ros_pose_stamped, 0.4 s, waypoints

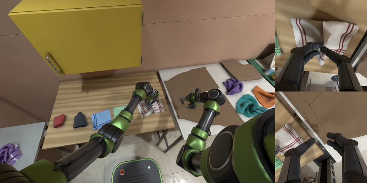R 463 -419 910, 21 -1 -98, -54 -84 -11, 30, tips 0 -24 145, 12 23 147, -12 23 147. L 546 -184 845, 0 0 -100, 9 -100 0, 0, tips 0 6 143, 12 -8 144, -12 -9 145. Base. Head -9 54. Camera 106 -13 1654, 57 -9 -82, -15 -99 0
right_pose: {position: {x: 0.4627, y: -0.4195, z: 0.9097}, orientation: {x: -0.953, y: 0.284, z: -0.103, w: 0.027}}
right_gripper: {position: 0.0298}
right_thumb: {thumb_x: 0.0000, thumb_y: -0.0242, thumb_z: 0.1454}
right_index: {index_x: 0.0115, index_y: 0.0228, index_z: 0.1465}
right_middle: {middle_x: -0.0115, middle_y: 0.0226, middle_z: 0.1467}
left_pose: {position: {x: 0.5461, y: -0.1844, z: 0.8447}, orientation: {x: -0.999, y: -0.046, z: 0.000, w: 0.000}}
left_gripper: {position: 0.0000}
left_thumb: {thumb_x: 0.0000, thumb_y: 0.0060, thumb_z: 0.1426}
left_index: {index_x: 0.0115, index_y: -0.0079, index_z: 0.1445}
left_middle: {middle_x: -0.0115, middle_y: -0.0090, middle_z: 0.1450}
base: {forward: 0.0000, left: 0.0000, turn_left: 0.000}
head: {pan: -0.152, tilt: 0.951}

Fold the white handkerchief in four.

right_pose: {position: {x: 0.4627, y: -0.4195, z: 0.9096}, orientation: {x: -0.953, y: 0.284, z: -0.103, w: 0.027}}
right_gripper: {position: 0.0301}
right_thumb: {thumb_x: 0.0000, thumb_y: -0.0242, thumb_z: 0.1460}
right_index: {index_x: 0.0115, index_y: 0.0232, index_z: 0.1466}
right_middle: {middle_x: -0.0115, middle_y: 0.0227, middle_z: 0.1468}
left_pose: {position: {x: 0.5417, y: -0.1862, z: 0.8787}, orientation: {x: -0.999, y: -0.041, z: 0.000, w: 0.001}}
left_thumb: {thumb_x: 0.0000, thumb_y: -0.0001, thumb_z: 0.1395}
left_index: {index_x: 0.0115, index_y: -0.0032, index_z: 0.1426}
left_middle: {middle_x: -0.0115, middle_y: -0.0020, middle_z: 0.1430}
base: {forward: -0.0001, left: 0.0000, turn_left: 0.000}
head: {pan: -0.152, tilt: 0.949}
